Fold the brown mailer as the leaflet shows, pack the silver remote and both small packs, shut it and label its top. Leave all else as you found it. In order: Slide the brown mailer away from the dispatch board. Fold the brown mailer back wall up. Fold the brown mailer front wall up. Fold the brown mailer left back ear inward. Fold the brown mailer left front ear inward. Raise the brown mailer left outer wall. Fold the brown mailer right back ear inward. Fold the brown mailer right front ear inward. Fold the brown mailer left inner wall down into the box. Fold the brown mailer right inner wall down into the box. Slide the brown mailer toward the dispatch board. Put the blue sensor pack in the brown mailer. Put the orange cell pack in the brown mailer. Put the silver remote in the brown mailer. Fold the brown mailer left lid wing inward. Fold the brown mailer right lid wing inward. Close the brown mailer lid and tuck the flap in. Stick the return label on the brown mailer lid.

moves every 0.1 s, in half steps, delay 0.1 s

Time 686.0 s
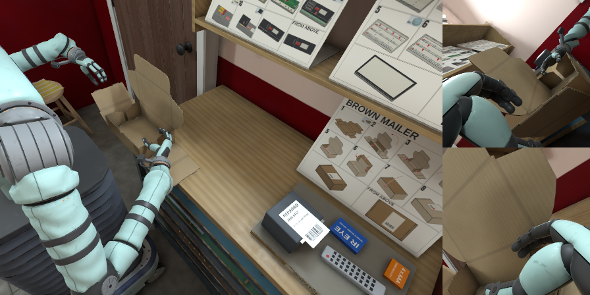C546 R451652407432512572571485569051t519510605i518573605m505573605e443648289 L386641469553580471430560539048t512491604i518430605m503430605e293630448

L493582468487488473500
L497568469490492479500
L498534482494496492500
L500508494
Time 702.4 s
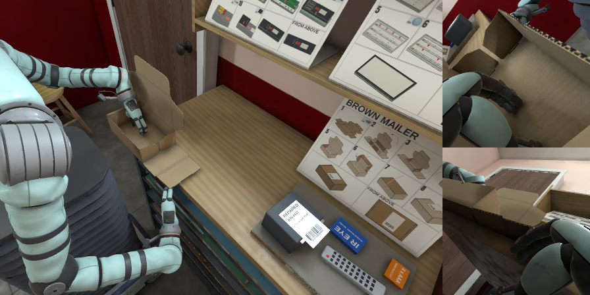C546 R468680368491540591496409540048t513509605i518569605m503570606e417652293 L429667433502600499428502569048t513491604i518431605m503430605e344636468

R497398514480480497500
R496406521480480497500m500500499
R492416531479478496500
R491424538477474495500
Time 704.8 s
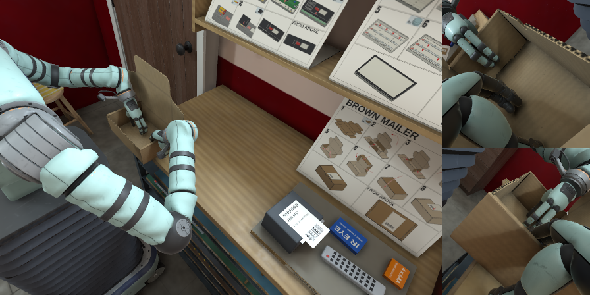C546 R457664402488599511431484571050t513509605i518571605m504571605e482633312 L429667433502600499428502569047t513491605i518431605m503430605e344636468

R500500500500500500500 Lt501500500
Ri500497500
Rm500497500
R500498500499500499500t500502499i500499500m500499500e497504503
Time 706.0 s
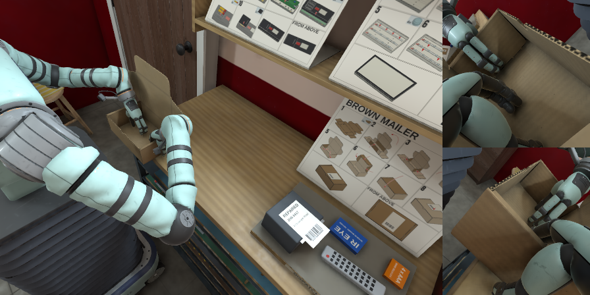C546 R456665404497600502431496572042t513517604i518571605m504572605e483633317 L429667433502600499428502569048t513491604i518431605m503430605e344636468

Rt500503500
Rt500503500
Rt500503500
Rt500503500
Rt500503500
Rt500503500
Rt500503500 Lt500501501
Rt500503500
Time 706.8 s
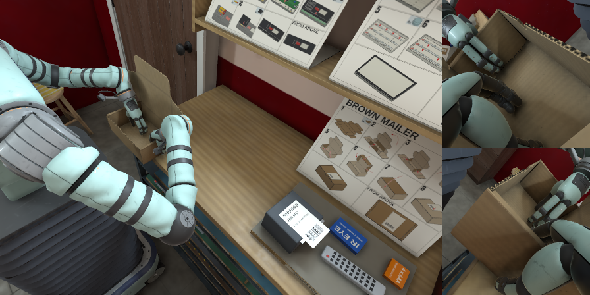C546 R456665404497600502431496572036t513523604i518571605m503572605e483633317 L429667433502600499428502569048t513491604i518431605m503430605e344636468

hold
Rt500502500
Rt500502500
Ri500499500
Rt499503500
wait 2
Rt500504498i500495500m500498500
R500500500t502517493i499486499m500493499
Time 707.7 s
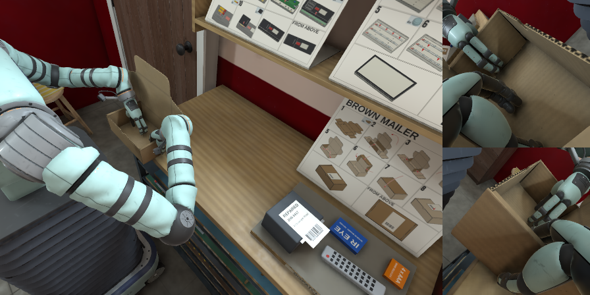C546 R456665404497600502431496572032t513528605i518571605m503572605e483633317 L429667433502600499428502569048t513491605i518431605m503430605e344636468

R501500499t504527486i499478496m500489498
Rt504529485i499478496m500489498
R500496500t504528485i500479495m500490498
R500496500i500479495
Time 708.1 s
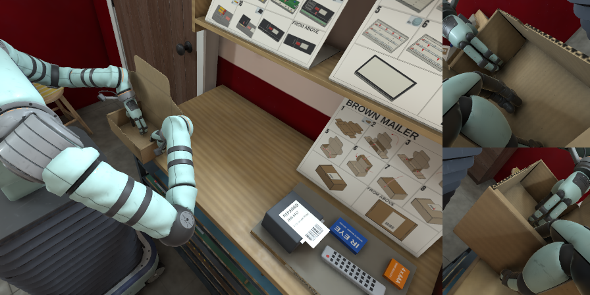C546 R456666403497600502431496572021t513532603i517565605m503566604e483633316 L429667433502600499428502569048t513491605i518431605m503430605e344636468

R500498500t504527485i500480495m500492498
Rt503527486m500493499
Ri499484495 Lt500499500
Rt503525486
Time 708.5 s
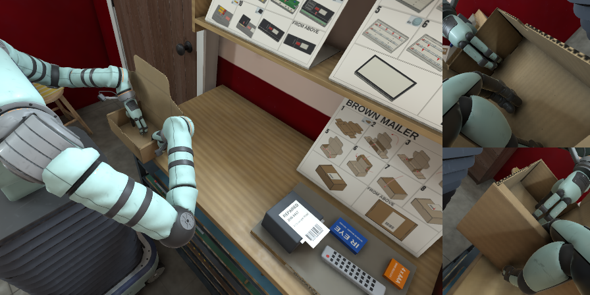C546 R457666402497600502431496572009t514537602i518558604m503559603e483632316 L429667433502600499428502569049t513492605i518431605m503430605e344636468

Rt504526486i499487496m500497499
Ri500487496m500496499 Li500501500m500501500
R493496504501500501500t503522488i500489497m500497499 Lt500492500i500504500m500503500
R496502501510500510500t502518491i500490497m500498499 Lt501487499i500507499m500504499
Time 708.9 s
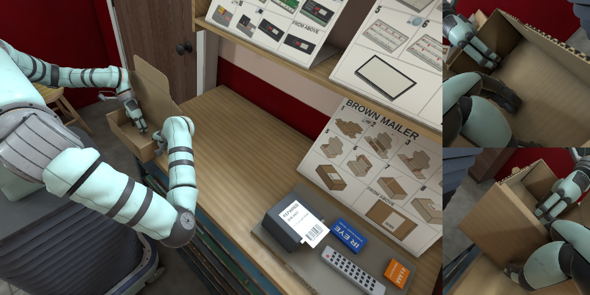C546 R457666402497600502431497572004t513540602i517556604m503557603e483632316 L429667433502600499428502569051t513494604i518431605m503431605e344636468

R499508499519500518500t502515493i500492498m500499500 Lt501486499i500507499
R497512500514500514500t502513494i500493498 Lt500497500i500497500m500498500
R496514501t502512495i500495499m501500500
R500498500499500499500t502512495m500501500 L499498501500500500500
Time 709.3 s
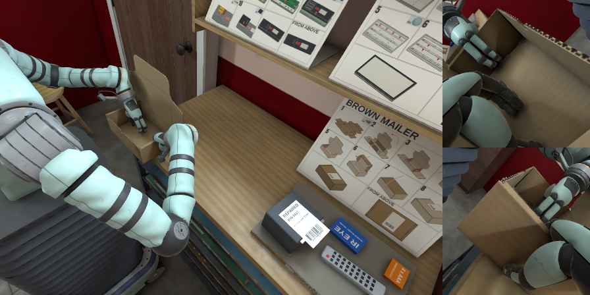C546 R457666402489599511432484571005t513539603i518555604m503557603e480635311 L429667433502600499428502569045t512492604i518435605m503433605e344636468

Rt502514494i499495499 L500498503t501498501
Rt502513494i499493498
Rt501514494i499491498m500498500
hold
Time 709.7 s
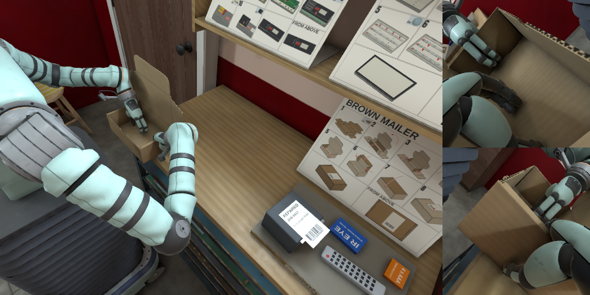C546 R457666403490599509432486572005t513539602i517556604m503558604e481634311 L429667434501600499428501569048t513491604i518431605m503431605e344635468

R497500500503500503500 L499502499
R493502499506498506500t502513495i500492498m500499500 L497516497497500497500
R491504497507498507500t502512495i500493498 L499526496496500496500t500498500
R493510499506498506500i500494498
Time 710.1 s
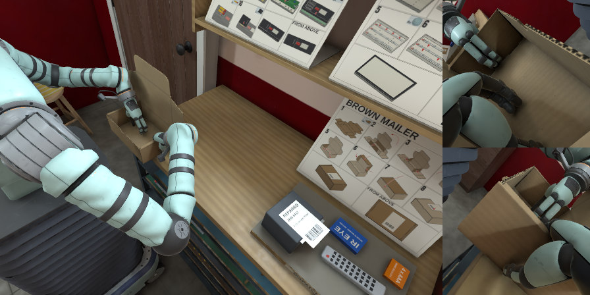C546 R457666402489599511432484571005t512538603i517555604m504557604e480635311 L429667433502600499428503569050t512493604i518431605m503430605e344636468

R494516500 L496524501
R494518500 L496522501t502495501
R494518500i500496499 Lt503495501
R494520500 L499520501t503494501
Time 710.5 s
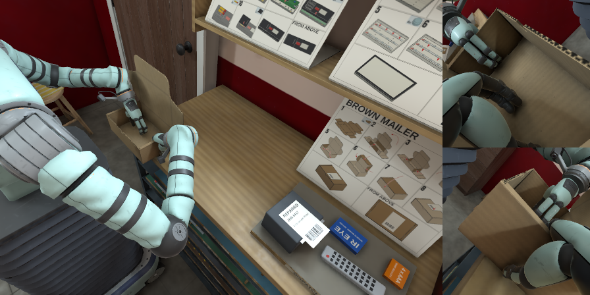C546 R457667402488599512432483571006t512538603i517555604m504557604e480635311 L429667433502600500428502569050t511493604i518431605m503430605e344636468

hold
R494520500 Lt504493501
hold
R496522501
Lt505492501
hold
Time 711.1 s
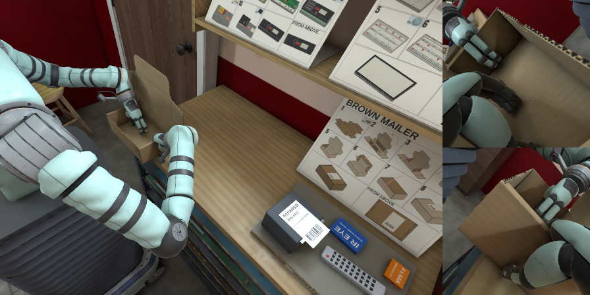C546 R456667402487598512432483571006t512537603i517555604m504557604e479635311 L429667433502600500428501569050t511493604i518431605m503430605e344635468

L499520501493500496500t505492501
Lt505491501
Lt506491501
R494520500t502510496i500497499 L497518500t503493500i500503500m500503500
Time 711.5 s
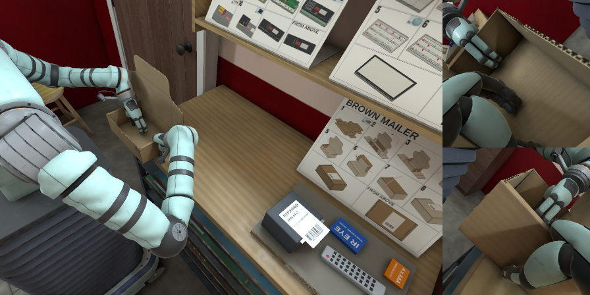C546 R456667402487598512432483571006t512537604i517555604m504557604e479635311 L429667433502600499428502569049t511492605i518431605m503430605e344635468

R494518500t501503499i500499500 L499514501t502495500i500505500m500505500
R497514500t500499500i500501500m500501500 L499508501493500493500t501496500i500505500
R497512500t500499500i500502500m500502500 L497502503t501495500m500504500
R499508499t500499500i500503500m500503500 L497496503493502496500i500502500
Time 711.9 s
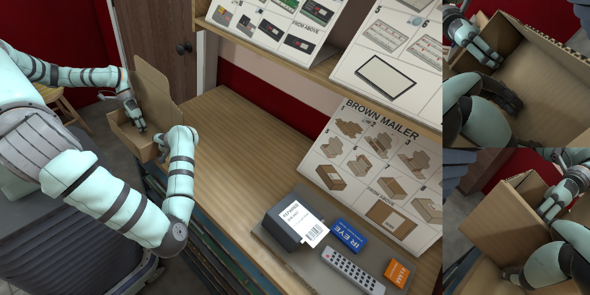C546 R456667403487598512432482571010t512534604i517555604m504558604e479635311 L429666433503600498428504569043t512491605i518435605m503435605e343636468

R500504497t500499499i500503500m500503500 L499490501t500495500
R499502499t500492500i500508501m500507501 L500480503t500499500
R497494500496500493500t501480500i500514501m500510501 L497456503497500497500t501493499i500506499m500503499
R496488501491500489500t501480500i501516501m500507501 L493436504t501485497i500510498m500505499
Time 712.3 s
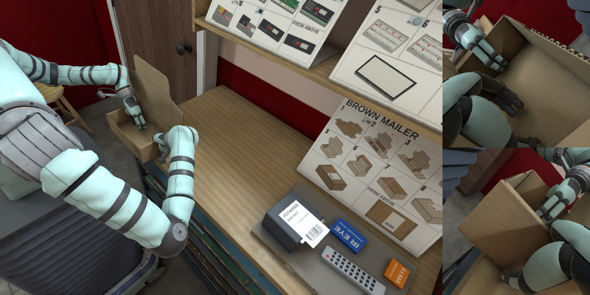C546 R456667403487598512432482571019t512531604i517561604m503562604e479635310 L429663434504600495429506570038t512487605i518436605m503436605e342635469

R493482504489500486500t501487500i501510500 L492424506t500497500i500501500m500501500
R493480504486500486500i501501500m500499500 L487422510t500503501i500495501m500498501e505458530
R494484503489500489500i500495500m500497500 L471440524501502501500e483462526
R496490501493500493500i500493500m500496500 L454466539503504503500
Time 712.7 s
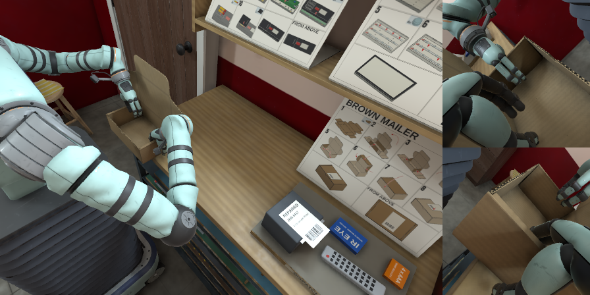C546 R456664403498600503431496572043t513514604i518572605m503567605e484631315 L426647436505600495429507570031t513482604i518438605m503438605e343626475

R496494501t500501500i500494500 L447492546504504504500i500499500
R497496500i500495500 L450516543504504504500
L468544524
L489566506
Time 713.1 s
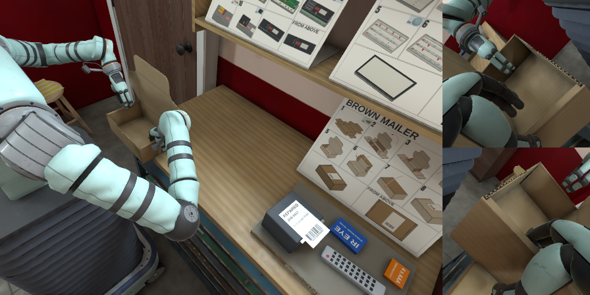C546 R455663404500600501431499572037t513515604i518565605m504564605e486630318 L416648446503600498431504572036t513485605i518436605m503437605e332620478

L500572497e495546468
L501566496e497544469
L500538497
L499510499
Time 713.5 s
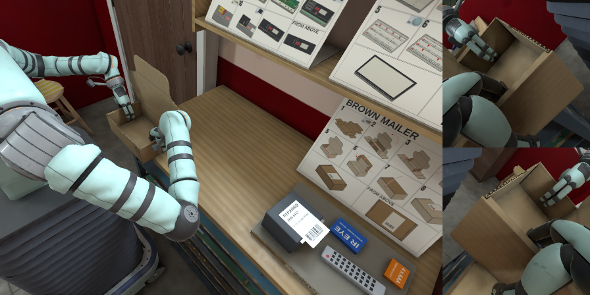C546 R456663404499600501431499572036t513515604i518564605m504564605e485630318 L416663446502600497431503572036t513485605i518436605m503437605e329629472

hold
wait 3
R497498497
L497498497
hold
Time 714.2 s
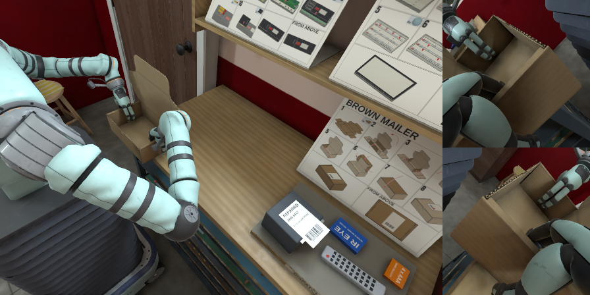C546 R455663404499600501431499572036t513515604i518564605m504564605e485630317 L416663446502600498431503572036t513485605i518436605m503437605e329629472

R500498497
hold
Rt500499500 Lt500498500i500501500m500501500
Rt500504500i500496500m500496500 L499498499500502500500t500494500i500505500m500505500
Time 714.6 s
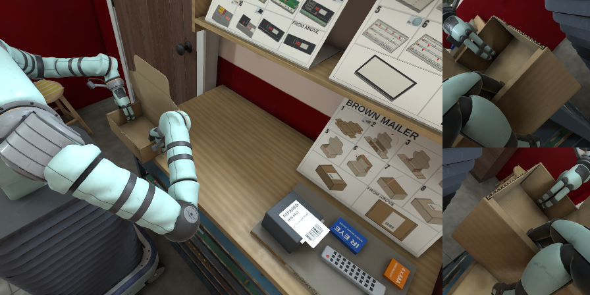C546 R455663403499600501431499572036t513515604i518564605m504564605e485630317 L415663446502600498431503572036t513485605i518436605m503437605e329629472

L499496499
Ri500496500m500496500 L501496499501500501500t500494500i500505500m500505500
Rt500503500i500496500m500496500 Lt500494500i500505500m500505500
Rt500503500i500496500m500496500 L499496499t500495500i500505500m500505500
